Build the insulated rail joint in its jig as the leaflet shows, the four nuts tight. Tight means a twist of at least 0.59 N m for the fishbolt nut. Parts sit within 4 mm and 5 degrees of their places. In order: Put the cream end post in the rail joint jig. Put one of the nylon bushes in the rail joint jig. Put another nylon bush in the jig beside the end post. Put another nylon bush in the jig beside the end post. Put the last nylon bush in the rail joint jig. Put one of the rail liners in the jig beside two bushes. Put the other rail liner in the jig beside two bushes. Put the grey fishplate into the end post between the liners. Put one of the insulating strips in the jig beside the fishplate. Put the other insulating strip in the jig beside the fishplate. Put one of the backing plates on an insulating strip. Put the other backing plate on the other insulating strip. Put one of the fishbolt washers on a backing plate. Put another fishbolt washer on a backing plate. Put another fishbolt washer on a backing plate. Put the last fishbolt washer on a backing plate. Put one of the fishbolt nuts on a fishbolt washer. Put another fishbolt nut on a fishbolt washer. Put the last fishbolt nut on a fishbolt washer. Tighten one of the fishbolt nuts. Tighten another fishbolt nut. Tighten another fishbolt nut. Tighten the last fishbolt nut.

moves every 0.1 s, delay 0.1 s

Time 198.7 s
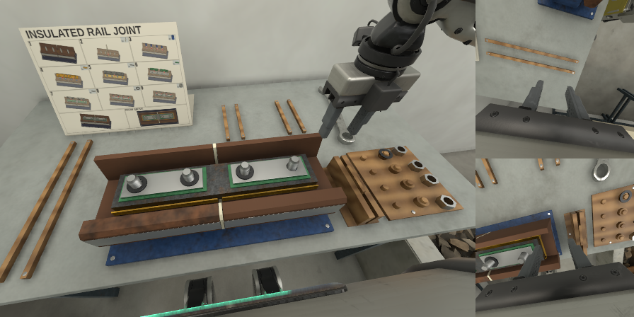C552 R549564317500600500599500514051e612524285 L378554280500600500514500401044e367526215 E492553

R546519516
R545523515
R544525514
R543527514
R542528514
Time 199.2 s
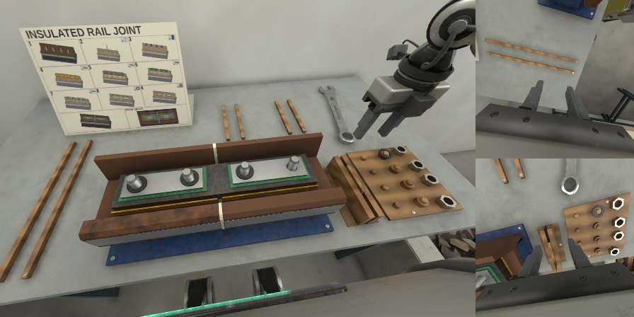C552 R574575326500600500599500514051e620527271 L378554280500600500514500401044e367526215 E492553

R542528514
R542527514
R539525513
R535523511
R526517508
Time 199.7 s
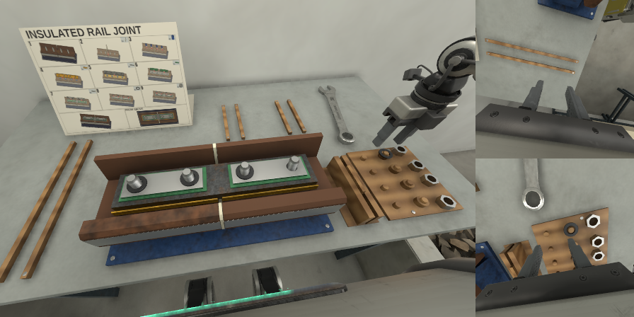C552 R597590334500600500599500514051e621529266 L378554280500600500514500401044e367526215 E492553

R516510506
R507504503
R502501501500499500500
hold
hold
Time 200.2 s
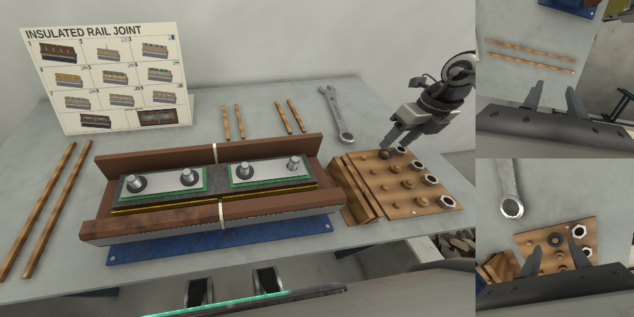C552 R605595336500600500599500515051e621529267 L378554280500600500514500401044e367526215 E492553

hold
hold
R500505500
R500511499
R500515499500501499500
R500516499
